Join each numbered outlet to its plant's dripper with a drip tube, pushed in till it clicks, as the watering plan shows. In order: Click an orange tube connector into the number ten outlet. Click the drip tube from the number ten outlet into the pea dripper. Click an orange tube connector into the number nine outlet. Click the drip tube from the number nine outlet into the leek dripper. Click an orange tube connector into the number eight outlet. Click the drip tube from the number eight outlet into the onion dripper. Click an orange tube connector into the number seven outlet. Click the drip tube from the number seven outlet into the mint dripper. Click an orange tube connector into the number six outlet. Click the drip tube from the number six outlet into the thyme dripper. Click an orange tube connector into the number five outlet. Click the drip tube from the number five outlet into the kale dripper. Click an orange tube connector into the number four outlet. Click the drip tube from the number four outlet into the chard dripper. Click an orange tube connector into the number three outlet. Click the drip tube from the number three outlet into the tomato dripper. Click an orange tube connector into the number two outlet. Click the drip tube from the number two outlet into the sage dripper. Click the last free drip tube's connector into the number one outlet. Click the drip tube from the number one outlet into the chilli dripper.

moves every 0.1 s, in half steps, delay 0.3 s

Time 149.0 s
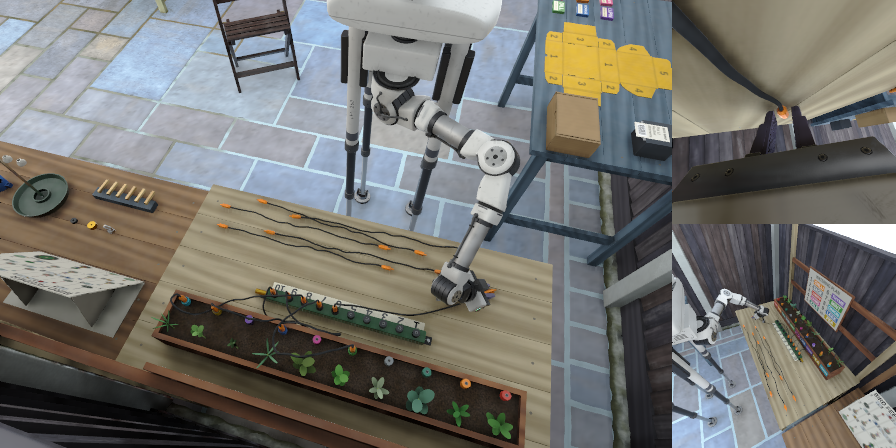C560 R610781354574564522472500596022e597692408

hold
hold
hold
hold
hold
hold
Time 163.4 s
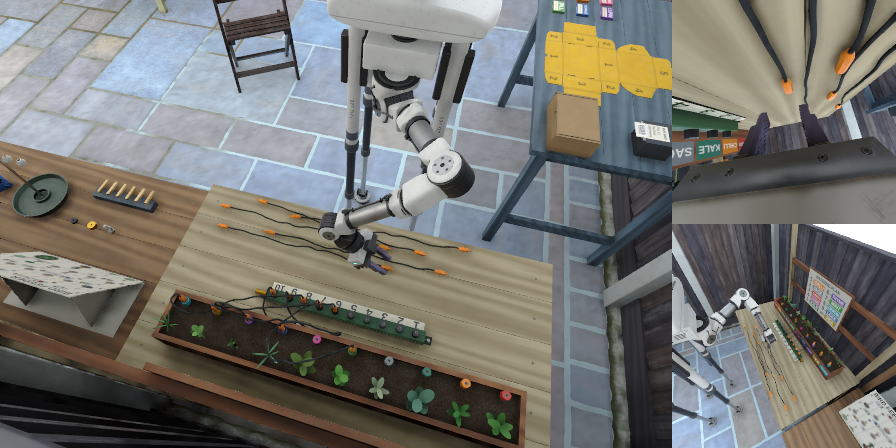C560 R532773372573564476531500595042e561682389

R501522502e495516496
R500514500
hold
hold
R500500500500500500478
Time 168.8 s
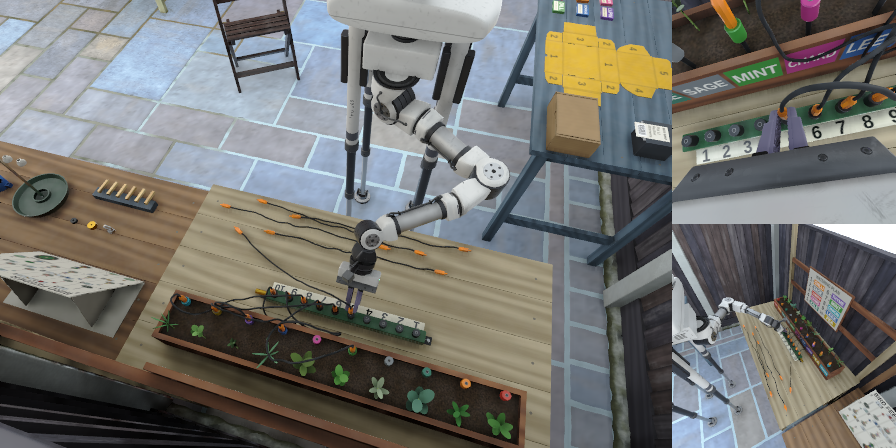C560 R503763333480577439405500530011e596710407

R500510500
R500510500
R500512500
R500512500
R500512500502500499500
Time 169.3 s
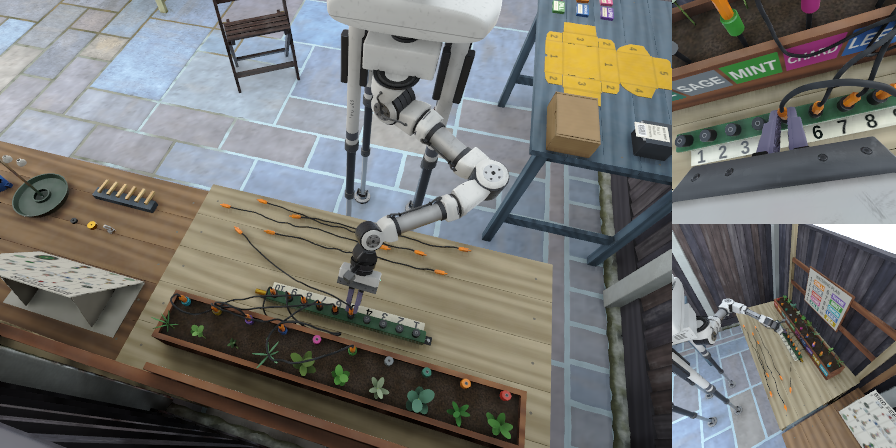C560 R503766334480576438405500530011e596712407

R500516500
R501520502504500499500
R501520502504500499500
R501524502
R501528502506500498500
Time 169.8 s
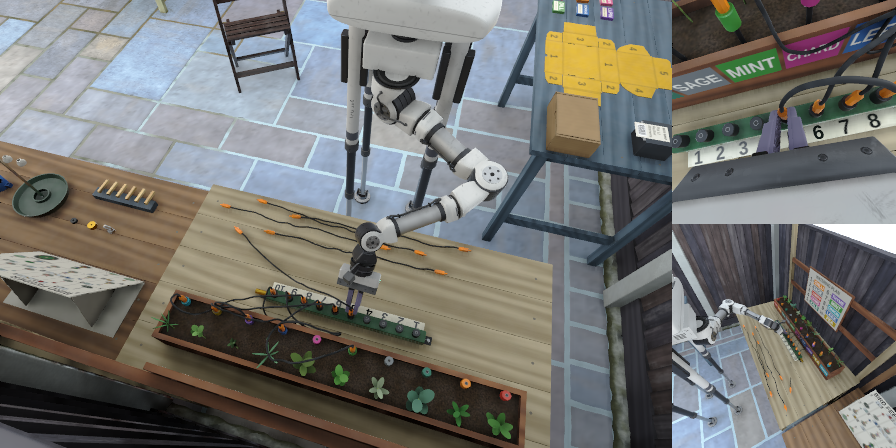C560 R503768334480575437405500531011e596714407

R501532502508500497500
R501536502e492500493
R501532502508498497500
R501538502
R501542502510500497500
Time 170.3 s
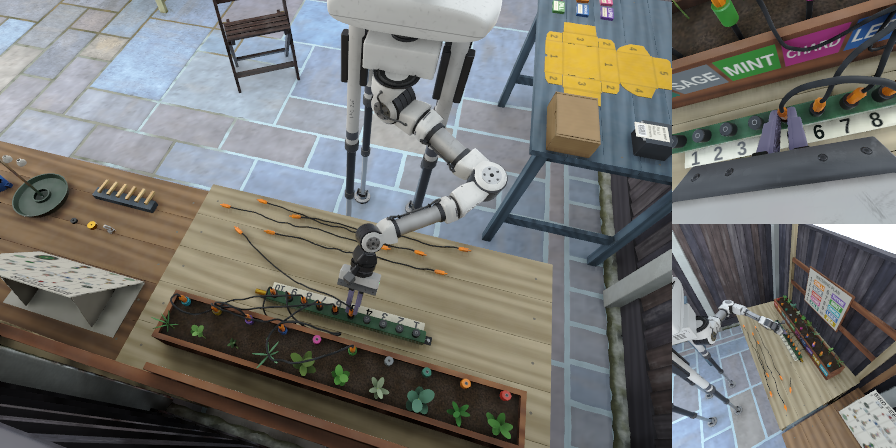C560 R503769334480575437405500531011e596715408

R499504496500500500500
hold
hold
hold
hold
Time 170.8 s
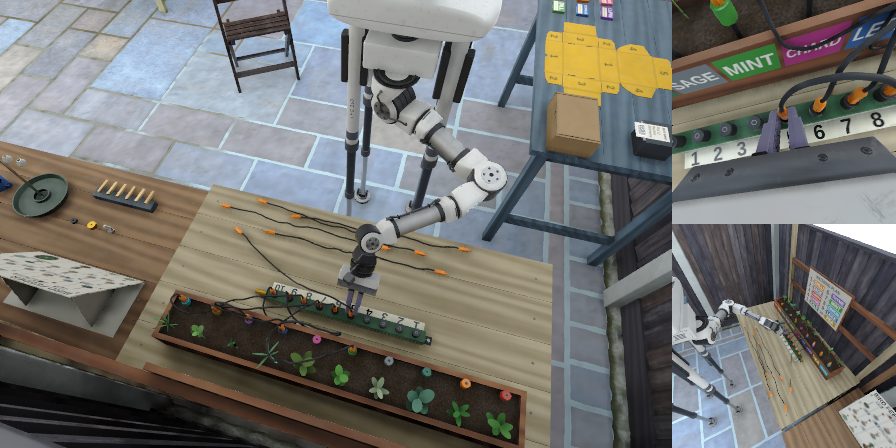C560 R503769334480575437405500531012e596715408

hold
R500500497
R500498497
hold
R500496497500500500500
hold
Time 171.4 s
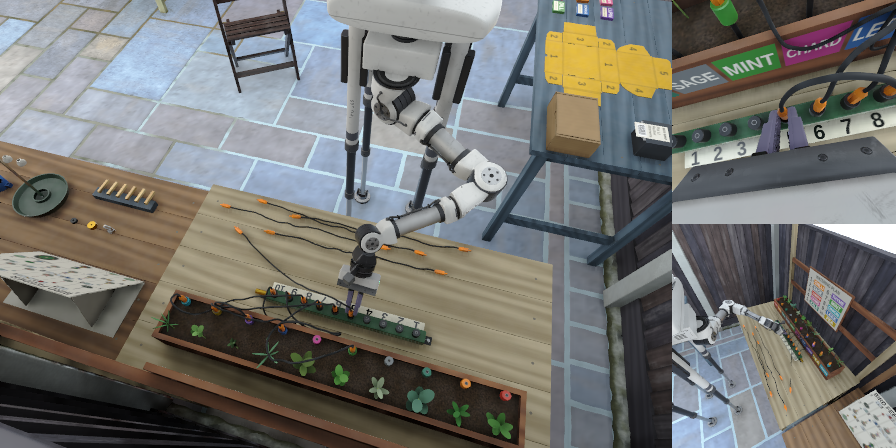C560 R503769333480575437405500531012e596715407

hold
R500500500500500500500
hold
hold
hold
R500500500500500500514
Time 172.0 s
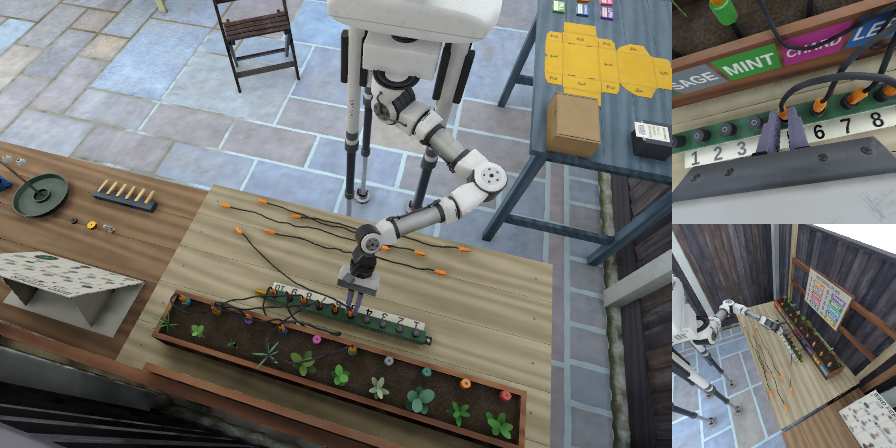C560 R503769333480576438405500531012e596714407

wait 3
R501500502
R505496516498500501500
R513494538
R521486562506498501500e531492529
R524480579512494503500e536478533
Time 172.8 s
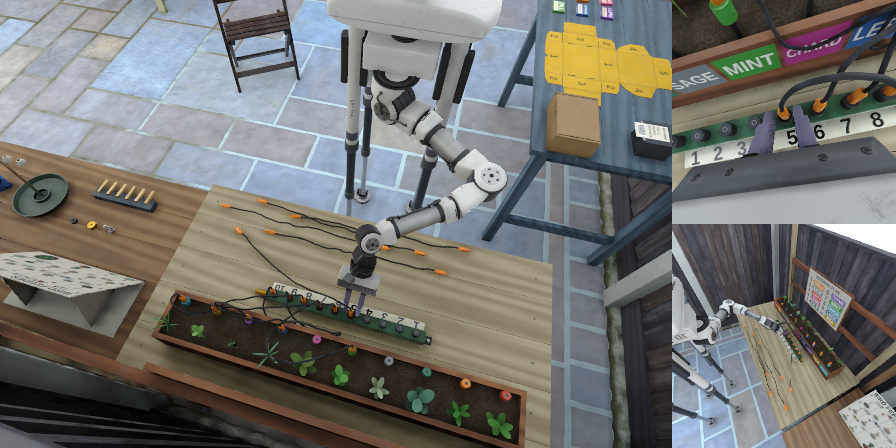C560 R503769334480576438405500531026e596714407

R510478582524494505500e523478521
R490482572532496506503e504480502
R470488557536498506500e486480481
R454492546539498506505
R447492539539498506500
